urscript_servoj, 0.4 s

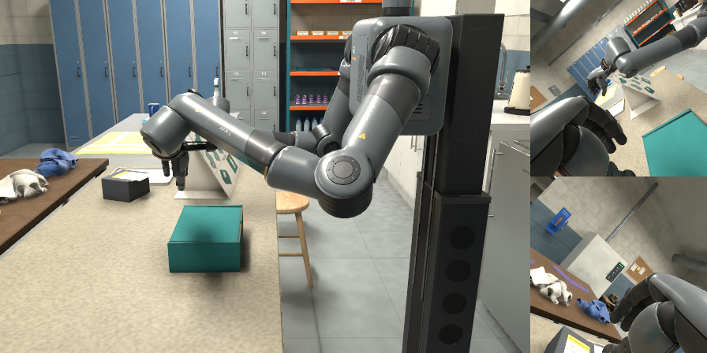R joints 13 13 -12 95 -43 -53 58, 673 -309 1019, 53 -31 -79, 70 -36 61, 26, tips 16 26 123, 25 68 125, 6 68 124, -15 69 121. L joints 23 42 -19 107 93 -68 -46, 539 94 1003, 4 -37 -93, -17 91 -37, 31, tips 17 -23 123, 26 -71 124, 6 -70 124, -15 -71 121. Torso joints 732. Base. Camera 321 1155 1325, 2 -96 -29, -100 -2 0
servoj([0.2189, 0.2325, -0.2031, 1.6514, -0.7539, -0.9290, 1.0161]) # right
rq_move(187) # right
set_thumb([0.016, 0.026, 0.123]) # right
set_index([0.025, 0.068, 0.125]) # right
set_middle([0.006, 0.068, 0.124]) # right
set_ring([-0.015, 0.069, 0.121]) # right
servoj([0.4061, 0.7292, -0.3313, 1.8632, 1.6147, -1.1882, -0.8006]) # left
rq_move(172) # left
set_thumb([0.017, -0.023, 0.123]) # left
set_index([0.026, -0.071, 0.124]) # left
set_middle([0.006, -0.070, 0.124]) # left
set_ring([-0.015, -0.071, 0.121]) # left
set_torso([0.732])
set_base([0.000, 0.000, 0.0000])

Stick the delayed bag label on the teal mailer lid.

servoj([0.2883, 0.2165, -0.1544, 1.5440, -0.8507, -0.9393, 1.1341]) # right
rq_move(186) # right
set_thumb([0.016, 0.025, 0.123]) # right
servoj([0.4054, 0.7293, -0.3312, 1.8651, 1.6144, -1.1880, -0.7997]) # left
set_thumb([0.017, -0.023, 0.124]) # left
set_base([0.000, 0.000, 0.0003])
